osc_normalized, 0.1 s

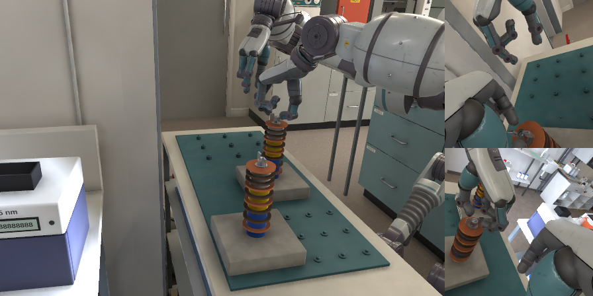R 603 -412 262, 0 0 -100, 96 29 0, 29, tips 21 24 153, 22 92 155, 8 54 92. L 671 -255 215, 2 -3 -100, -13 99 -3, 13, tips 24 -35 133, 26 -82 135, 9 -54 93. Camera 1363 349 506, -60 -70 -39, -77 64 3

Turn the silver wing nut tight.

[0.027, 0.062, 0.002, 0.003, 0.002, 0.107, 0.57, 0.000, 0.007, -0.003, 0.000, -0.021, -0.003, 0.000, 0.000, 0.000, 0.078, 0.017, 0.049, -0.001, 0.000, 0.059, 0.77, 0.000, 0.000, 0.000, 0.000, -0.006, 0.000, 0.000, 0.000, 0.000]
